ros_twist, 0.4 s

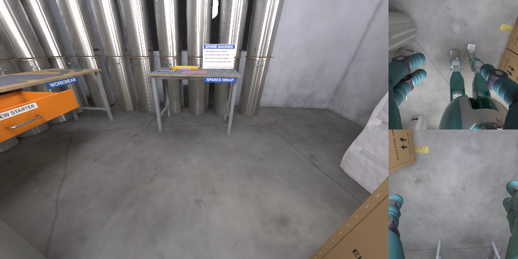R 417 -152 1132, -1 0 -100, 0 100 0, 126, tips 0 -75 146, 12 74 147, -12 74 147. L 424 147 1136, 0 -1 -100, 0 -100 1, 69, tips 0 44 145, 12 -43 146, -12 -43 146. Base. Head 0 30. Camera 197 0 1061, 87 0 -50, 0 -100 0

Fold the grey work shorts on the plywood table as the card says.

right_twist: {linear: {x: 0.000, y: 0.000, z: 0.000}, angular: {x: 0.00, y: 0.00, z: 0.00}}
right_gripper: {position: 0.126}
right_thumb: {thumb_x: 0.000, thumb_y: 0.000, thumb_z: 0.000}
right_index: {index_x: 0.000, index_y: 0.000, index_z: 0.000}
right_middle: {middle_x: 0.000, middle_y: 0.000, middle_z: 0.000}
left_twist: {linear: {x: 0.000, y: 0.000, z: 0.000}, angular: {x: 0.00, y: 0.00, z: 0.00}}
left_gripper: {position: 0.070}
left_thumb: {thumb_x: 0.000, thumb_y: 0.000, thumb_z: 0.000}
left_index: {index_x: 0.000, index_y: 0.000, index_z: 0.000}
left_middle: {middle_x: 0.000, middle_y: 0.000, middle_z: 0.000}
cmd_vel: {linear: {x: 0.203, y: -0.037}, angular: {z: 0.076}}
head: {pan: 0.00, tilt: 0.00}
